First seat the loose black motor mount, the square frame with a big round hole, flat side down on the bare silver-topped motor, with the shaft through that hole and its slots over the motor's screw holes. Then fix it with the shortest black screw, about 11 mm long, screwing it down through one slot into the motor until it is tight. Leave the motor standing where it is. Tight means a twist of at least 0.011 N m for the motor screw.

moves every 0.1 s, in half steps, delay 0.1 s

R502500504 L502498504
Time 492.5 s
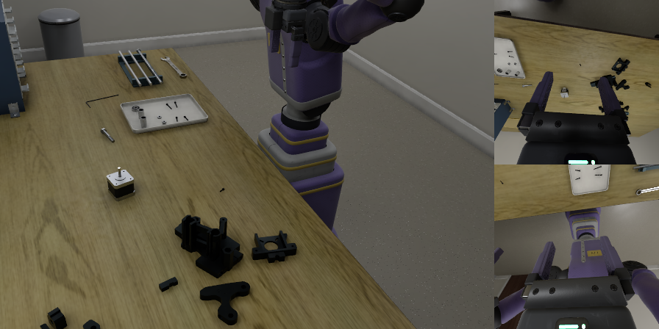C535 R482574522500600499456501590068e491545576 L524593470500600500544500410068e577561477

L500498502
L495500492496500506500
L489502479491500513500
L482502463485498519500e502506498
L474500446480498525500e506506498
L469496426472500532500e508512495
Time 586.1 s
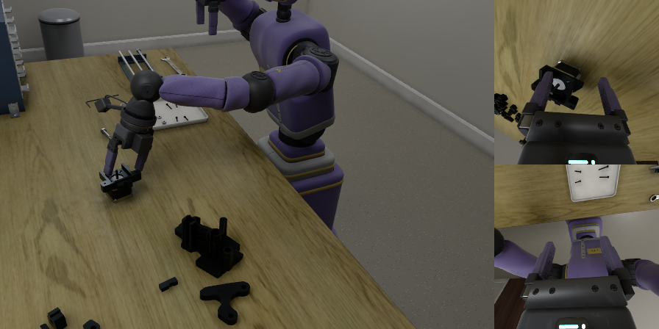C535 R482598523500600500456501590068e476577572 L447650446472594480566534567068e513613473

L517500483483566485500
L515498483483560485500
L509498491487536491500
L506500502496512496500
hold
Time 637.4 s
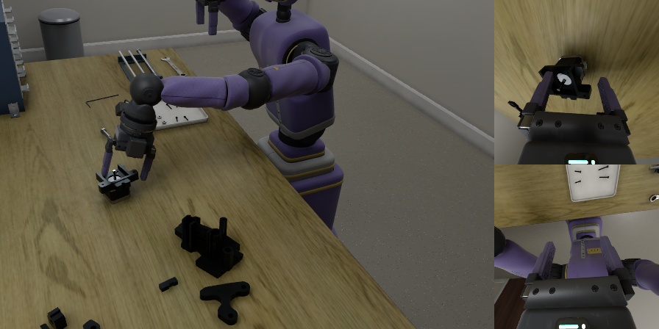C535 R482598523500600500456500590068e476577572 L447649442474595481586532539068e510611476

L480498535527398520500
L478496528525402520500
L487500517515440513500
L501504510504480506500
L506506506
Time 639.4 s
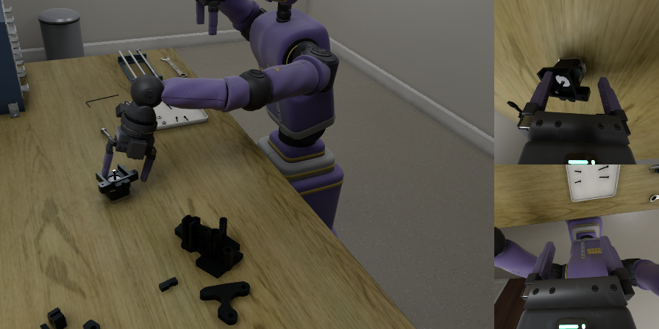C535 R482598523500600500456501590068e476578572 L448650441474594481589532533068e511612475

L504490504
L505490508502494502500
L499496522511456509500
L490498533521418517500
L486498529521420517500
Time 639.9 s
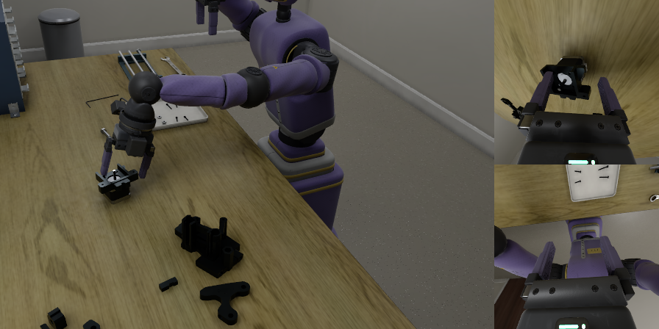C535 R482598523500600500456500590068e476577572 L446649443474595481577533554068e509611477

L487498521517436515500
L489498517515444513500
L491498515513452509500
L499502512506474506500
L505504510502492502500
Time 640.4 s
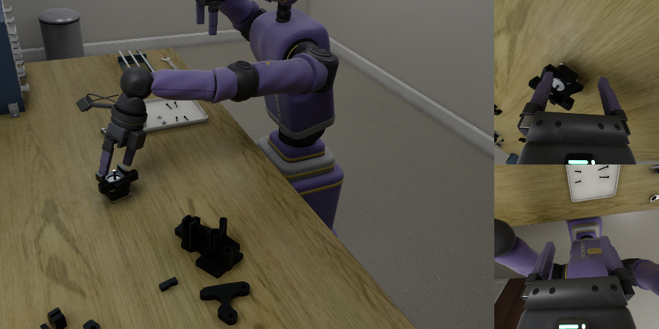C535 R482598523500600500456500590068e476577572 L441649447474595481532527591068e503611485

L510506505e502506496
L511504507
hold
hold
L509498507
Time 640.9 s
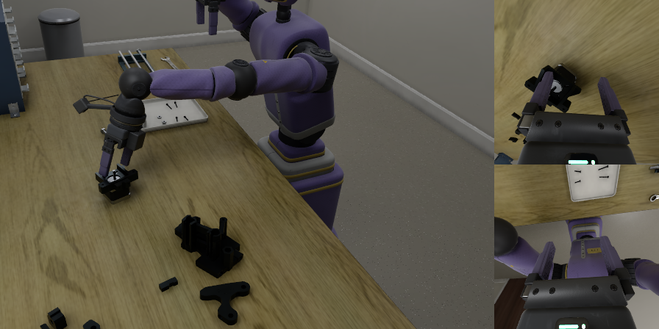C535 R482598523500600500456500590068e476578572 L441650447474595481531527591068e503611484

L511490507
L513482511
L517478515
L521476513
L521478511
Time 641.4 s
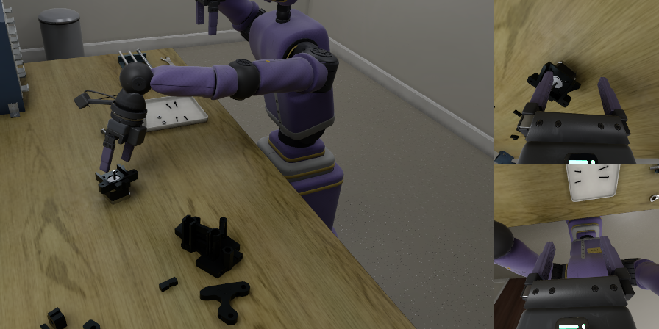C535 R482598523500600500456500590068e476578572 L443646448474595481531527591068e508609479

L515488509
L508496505
L506498506
hold
hold
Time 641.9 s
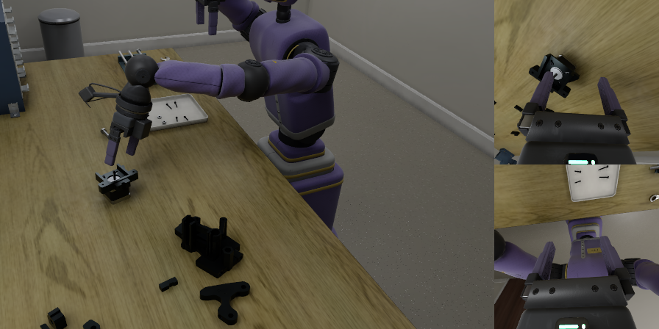C535 R482598523500600500456501590068e476578572 L444644449474595481531527591068e509608478

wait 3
L506500506
hold
hold
L506492506500498502500
L508486505500494502500
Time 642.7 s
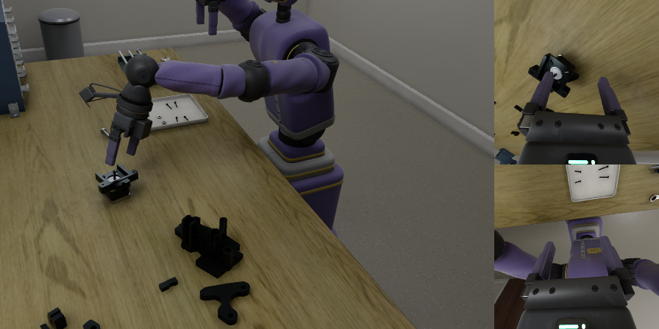C535 R482598523500600500456500590068e476578572 L445644449474595481531527591068e510608477

L510484503502482506500
L510484501507468510500
L510488497509456513500
L510492493509448515500
L507494491511446517500
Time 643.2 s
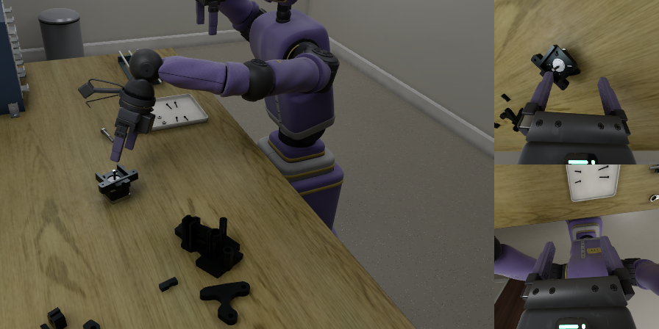C535 R482598523500600500456500590068e476578572 L446640448472594479507524597068e512607475

L507496491511446517500
L509496491511446515500
L509494491511446515500
L510494493511446517500
L508496493509450515500
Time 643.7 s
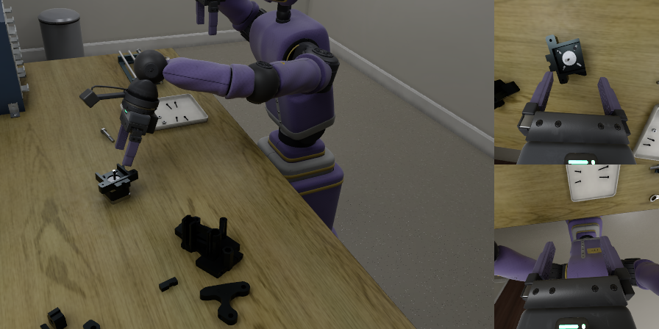C535 R482598523500600500456500590068e476578572 L447639444470592474455510588068e515607473

L506496496507464512500
L506496500505476508500
hold
hold
hold
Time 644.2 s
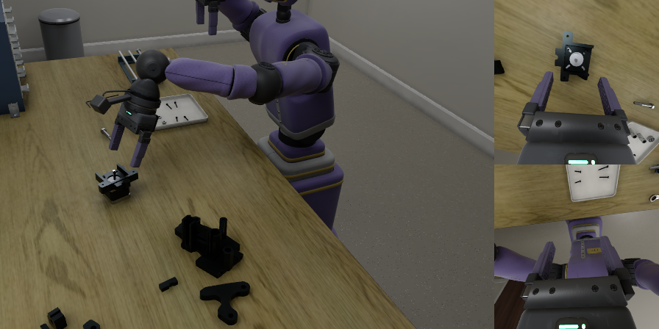C535 R482598523500600500456500590068e476578572 L448639442470591470430500571068e516607472

hold
hold
L502498504
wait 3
L504508504
L504520504
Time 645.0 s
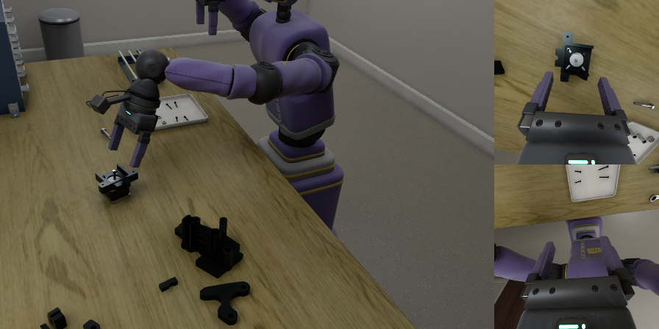C535 R482598523500600500456500590068e476578572 L448639442470591470430500571068e516607472

L502528504500498500500
L502528504
L504524504
L504516504
hold
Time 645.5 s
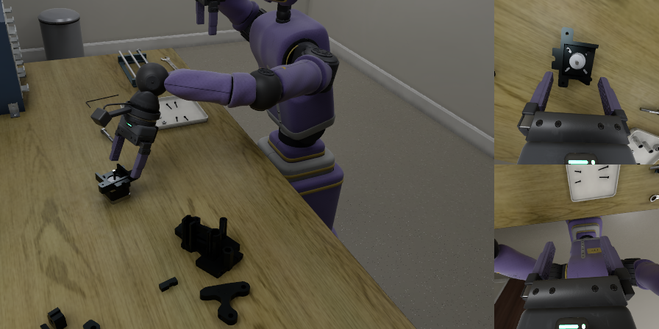C535 R482598523500600500456500590068e476578572 L448646442470591470429500570068e516610471

hold
hold
L504498506500500500494
hold
hold
hold
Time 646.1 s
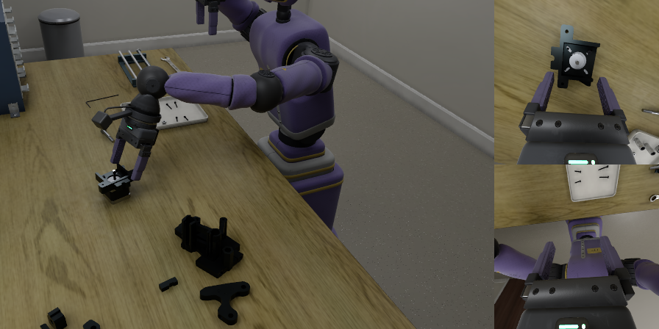C535 R482598523500600500456500590068e476578572 L448647442470591470429500570062e517610471

L502498504500500500494
hold
L502498504500500500494
hold
L504498504498500500494
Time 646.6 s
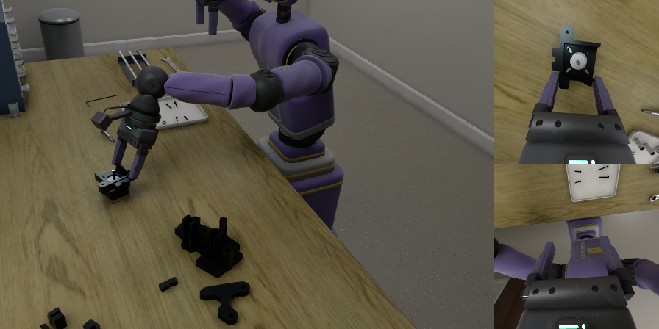C535 R482598523500600500456500590068e476578572 L448647442471591470429500570051e516610471

hold
hold
hold
L504498506500502500500
L507498508500504500500
L511498509500506500500
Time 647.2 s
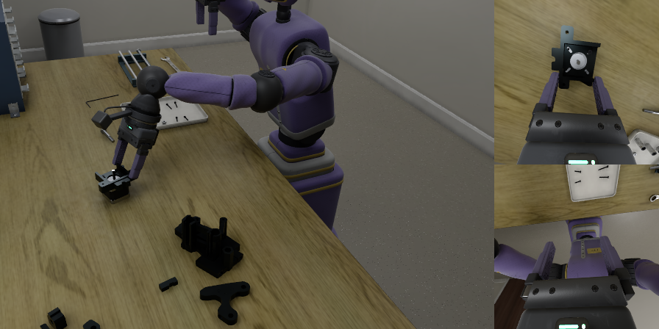C535 R482598523500600500456500590068e476578572 L448647442470591470430500571051e517610471

L515498511500506500500
L517498513500508500500
L517498513500510500500
L515498511500508500500
L513498509500508500500
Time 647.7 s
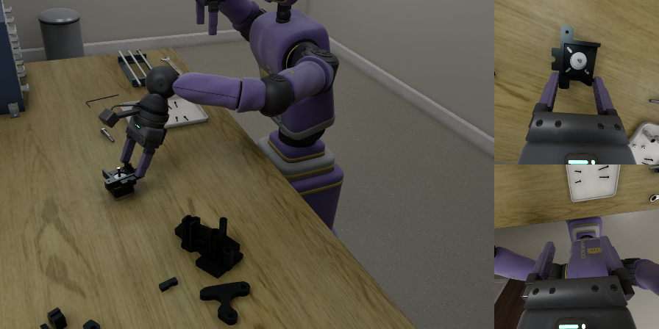C535 R482598523500600500456500590068e476578572 L452647445468591473436500577051e523611467

L511498509
L509500507500502500500
L504498504500502500500
L502498504
hold
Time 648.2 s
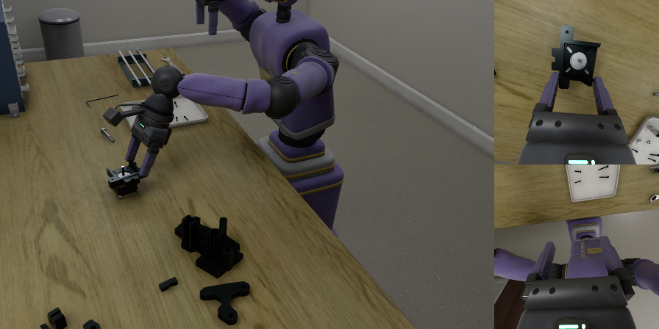C535 R482598523500600500456500590068e476578572 L453647445467591474438500579051e524611466

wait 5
L500498502
hold
hold
hold
hold
L502498502
hold
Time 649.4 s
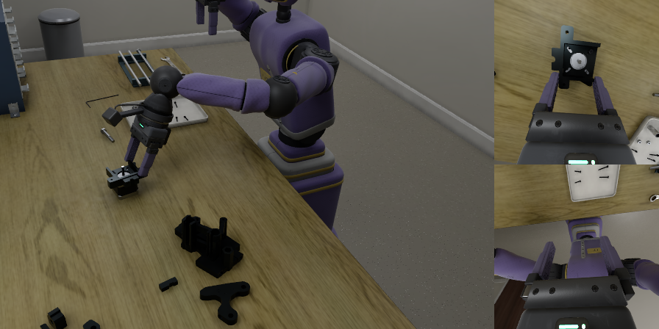C535 R482598523500600500456500590068e476578572 L453647445467591474438500579051e524611467

hold
L502498504500500500517
hold
hold
hold
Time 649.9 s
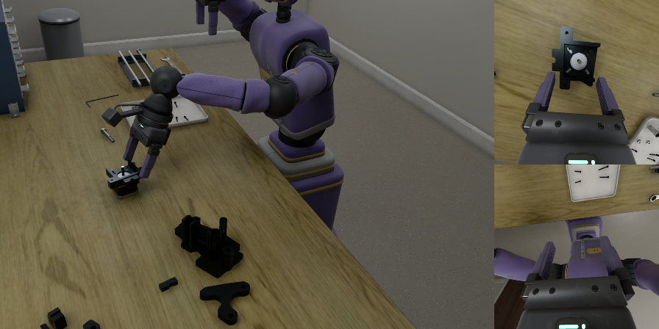C535 R482598522500600500456500590068e476578572 L453647445467591474438500579068e524611467

hold
hold
L502488502
L502478504500502500500
L500472506498508498500
L498470506496518494500
